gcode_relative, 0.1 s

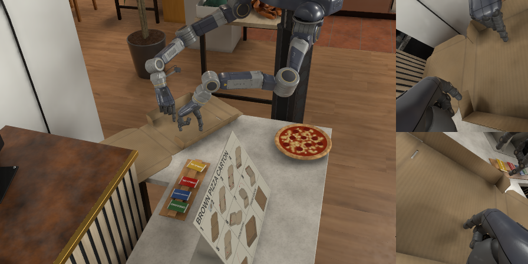R 608 -134 24, -5 -14 -99, 23 96 -15, 63, tips 15 -6 123, 15 99 126, 6 44 74, -10 40 66, -21 39 59. L 666 110 97, 10 22 -97, -63 77 12, 49, tips 15 -3 125, 15 -91 125, 6 -44 74, -10 -41 66, -21 -39 60. Base. Camera 1433 1200 1121, -47 -63 -62, -78 63 -5

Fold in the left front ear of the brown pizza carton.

T1 G91 G1 X0.0 Y0.0 Z0.0 A0.0 B0.0 C0.0 S47.0
T2 G91 G1 X0.0 Y0.0 Z0.0 A0.0 B0.0 C0.0 S49.0
